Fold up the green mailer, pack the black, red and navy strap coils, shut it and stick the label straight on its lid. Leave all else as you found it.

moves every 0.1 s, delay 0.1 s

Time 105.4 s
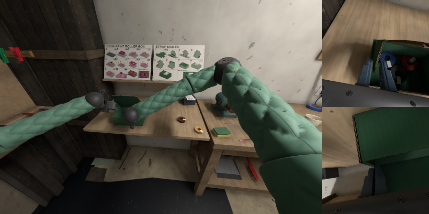C531 R466614413507549587400501508002e574528365 L416607413507569572599501490018e326585283 E492531

L492474476498504502511
L483475478497509504500
L476483486495514506508
L474487492493517507500
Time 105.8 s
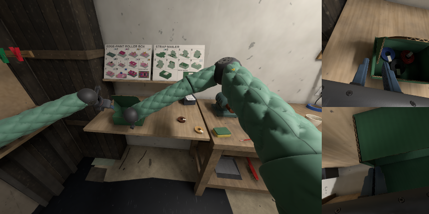C531 R466614413507549587400501508002e574528365 L412599406509571569598504483029e322580277 E492531

L475487494493517508507
L483484497493517508500
L491479501493517508505
L501473505493517508500e509487522
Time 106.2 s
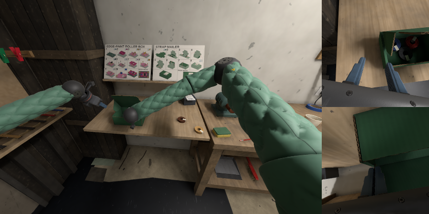C531 R466614413507549587400501508002e575528366 L402594404517579559590512458044e319574272 E492531

L507471507494516508506e512486527
L509470508494516508500e515486531
L509470509493517508505e517486533
L511472509493517508500
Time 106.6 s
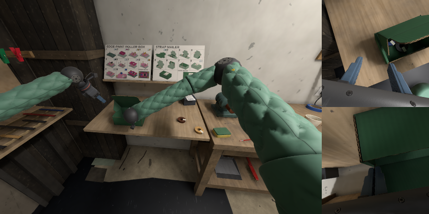C531 R466614413507549587400501508002e574528366 L403584406520586546575516436055e322568281 E492531

L514475508494516508500
L520483507494516508500
L525490506494517508505
L530495506494517508500
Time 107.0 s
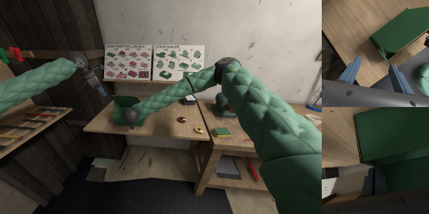C531 R466614413507549587400501508002e574528365 L409574410520593532555517418060e330561293 E492531

L531497505494516508500
L532497505493516508500
L532497505493517508504e531489534
L532498505494517508500e533489534
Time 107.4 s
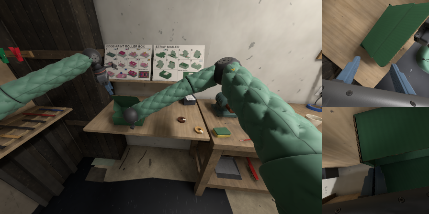C532 R466614412507549587400501508002e574528365 L423573413514598516528512405069e343556310 E492531

L530497505494516508500
L528503507494516508500
L524506509494516508500
L517512504495513507500
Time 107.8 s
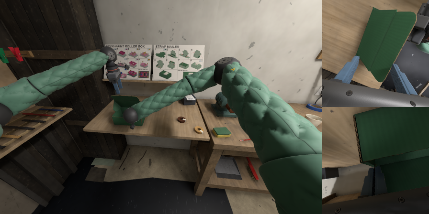C532 R465614412507549587400501508002e574528365 L434574416505600505503505400069e355552321 E492531

L511515498497509505500e514496511
L504514491499504502500e501491500
L500511487e497498498
L500514487e496507497
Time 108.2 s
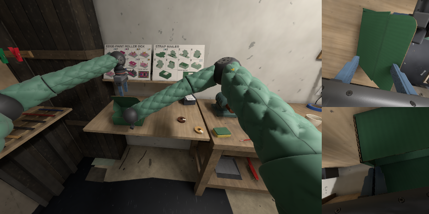C532 R465614412507549587400501508002e573528365 L438579416500600500491500400069e356550322 E492531

L500518488
L501522490
L501523494500500500500
L501523498
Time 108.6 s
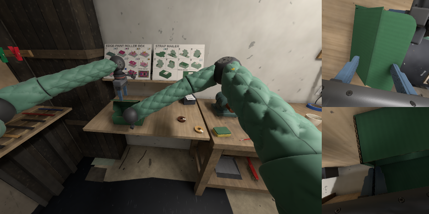C532 R465613412507548587400501507002e573528365 L438585412500600500491500400069e353551320 E492531

L501520501500500500495
L502520503497500500500
L502519505495500500500
L502514505503500500500
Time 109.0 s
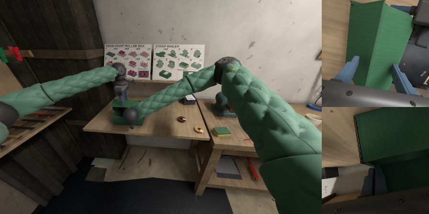C532 R465613412507548587400501508002e574528365 L438594412500600497491497400068e354556320 E492531

R501498499500500500500 L502508505512500499495
L501504504516500499500e489506492
L501503503514500499495
L501500502508500499500
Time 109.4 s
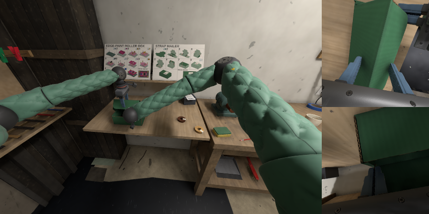C532 R465613412507549587400501508002e574528365 L438599414501599511491511401055e350558317 E492531

R501498499 L502500501503500499495
hold
L502500500500500500496
R501498499501500500512
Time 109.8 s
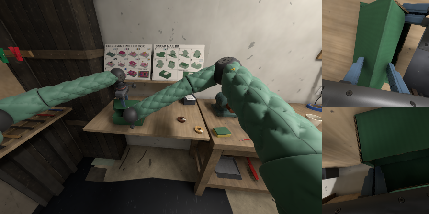C532 R465613412507549587400501508002e574528365 L438599415501599516491516402050e349559316 E492531

hold
hold
hold
R501497496
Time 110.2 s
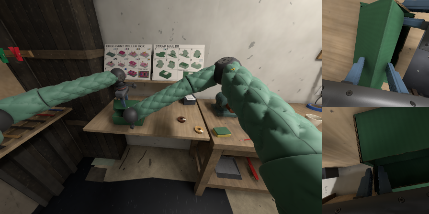C532 R465613412507549587400501508014e574528365 L438599415501599516491516402047e350559317 E492531

R499488479
R500478462500500500506e497489498 L501500498501500500497
R511475459e506485496 L500504494506499500500
R524480468500500499504e519487495 L500509490511499499500
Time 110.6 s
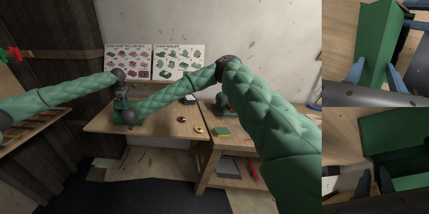C532 R465608402507548587400501507020e575523363 L438600415501598518491518402045e348559315 E492531

R536487485500498496500e530490493 L500512488515500499500
R544493501500495492500e538490491 L500514488517500498500
R545497514500493488500e537487489 L500514489516500498500
R543500521500491485500e533487488 L500514489514500499503
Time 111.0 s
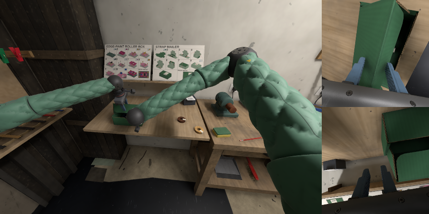C531 R478603397506548588400507504024e585518361 L438604411503593536492536407045e342563309 E492531

R542500523501490484500e530489488 L500514489509500499500
R541500523501490484503e528489488 L500512490504500499517
R542501524501490483500e527488487 L500513490496500500500
R541500523501490484500e533502488 L501512491489500501507
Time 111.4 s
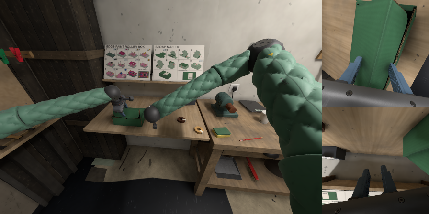C531 R496604407505545589405529490024e600511355 L437610407504587549492549413063e336568302 E492531

R542500524500490484500e545519489 L501517490483500502500
R541502524500490484500e549529490 L501513492482500502500
R541501523501490484500e550533488 L501511493481500502500
R541500522501490484500e548536486 L500511494482500502500
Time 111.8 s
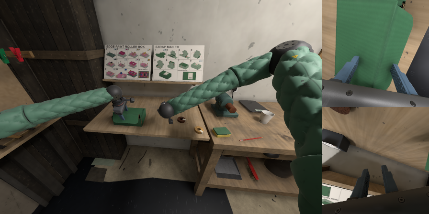C531 R512605418502544590417551477027e618515349 L437616404503595531491531405070e339568306 E492531

R542500523501490484503e544535484 L500508496488500501500
R540499523501490484500e538527483 L500506497
R540500523501490484500e535526482 L500506497498500500500
R540500523501489484500e533525481
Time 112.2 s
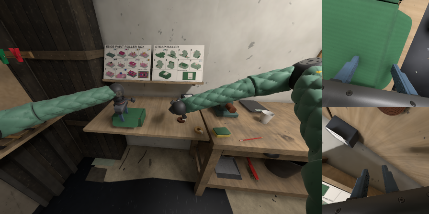C532 R529606428499543590436569466030e638527341 L436618403501599516491516402070e341567309 E492531

R539501523501489484500e530528482
R540500524501490484500e526525483
R540500523501490484500e522522484
R540499523501490483503e517515486
